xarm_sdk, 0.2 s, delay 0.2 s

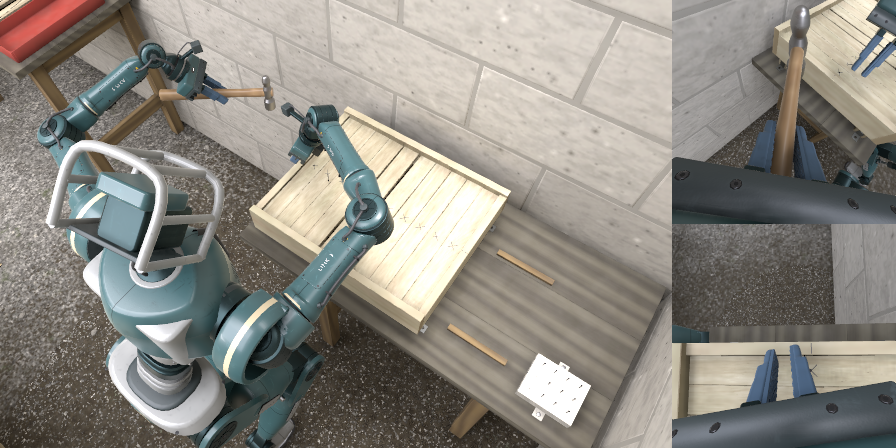R 507 85 189, -7 43 -90, 98 20 2, 16. L 516 341 256, 41 -57 -71, -81 -58 -1, 21. Base. Camera -93 -558 1287, 38 34 -86, 60 -80 -5
right.set_servo_cartesian([507.1, 84.8, 188.7, 178.8, -26.0, 101.9])
right.set_gripper_position(121)
left.set_servo_cartesian([516.2, 340.7, 255.8, -179.3, -44.7, -55.0])
left.set_gripper_position(160)
base.move(0.0, 0.0, 0.0)

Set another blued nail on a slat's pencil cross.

right.set_servo_cartesian([510.7, 65.2, 187.5, 179.5, -19.4, 128.3])
left.set_servo_cartesian([515.9, 340.5, 257.7, -179.3, -45.5, -55.1])
left.set_gripper_position(0)
base.move(0.0, -0.1, 0.0)
